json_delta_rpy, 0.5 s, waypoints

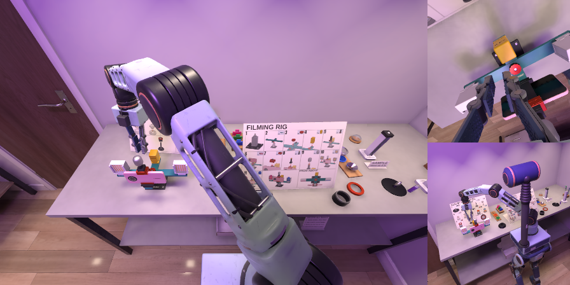R 461 429 191, -16 3 -99, -24 -97 2, 18. Base. Head 0 46. Camera 1 135 695, 70 0 -72, 0 -100 0

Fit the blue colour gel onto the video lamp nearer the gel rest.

{"arm": {"position": {"x": 68.3, "y": -171.9, "z": 6.0}, "rotation": {"roll": -2.9, "pitch": -1.9, "yaw": -28.8}}}
